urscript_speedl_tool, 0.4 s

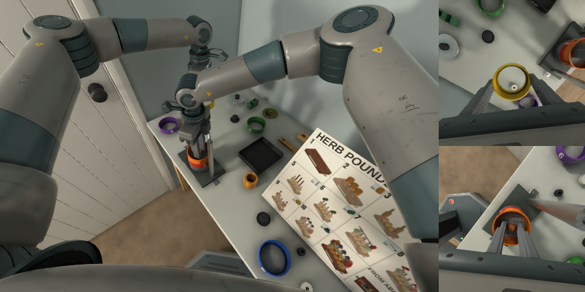R -73 533 388, 0 100 0, 36 0 93, 28. L -65 471 605, 0 100 0, -19 0 -98, 89. Base. Head 8 52. Camera 623, 0 79 61, 100 0 0

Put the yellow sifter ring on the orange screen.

speedl(in_tool([-0.010, 0.004, -0.076, 0.00, 0.00, 0.00]), a=5) # right
rq_move(199) # right
speedl(in_tool([0.000, 0.000, 0.000, 0.00, 0.00, 0.00]), a=5) # left
rq_move(88) # left
set_base([0.000, 0.000, 0.000])
set_head([0.00, 0.00])
